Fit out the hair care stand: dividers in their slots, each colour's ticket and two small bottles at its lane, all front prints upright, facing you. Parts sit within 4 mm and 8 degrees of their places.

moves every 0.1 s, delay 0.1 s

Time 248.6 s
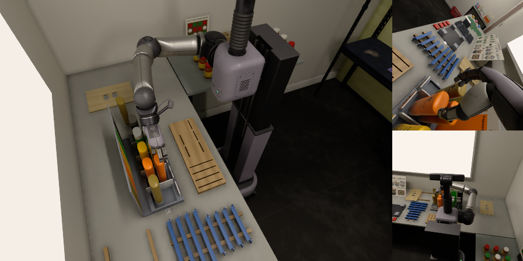C553 R477683367498600500525500403059t513504605i520575605m505575605r492534555e458639463

R516500533499547502500e507461520
R496504538499550502500e506468523
R479506542499551502500e504477524
R466506545500552502500e503483524
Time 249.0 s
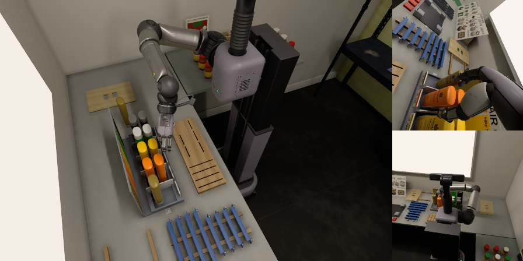C553 R481682375496600501484501401059t513504605i520575605m505575605r492534555e459630468

R459507546501552502500e502487522
R456507547502552502500e502490519
R455507547502552503500e502493515
R454507547502552502500e501496514
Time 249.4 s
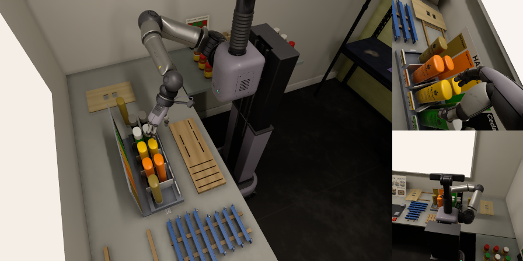C553 R470685389495600504435500424059t513504605i520575605m505575605r492534555e460626475

R454507547503552502500e501497510
R454507547503552501500e500500509
R454507547504551501500e499502508
R454506547504551501500e498504508
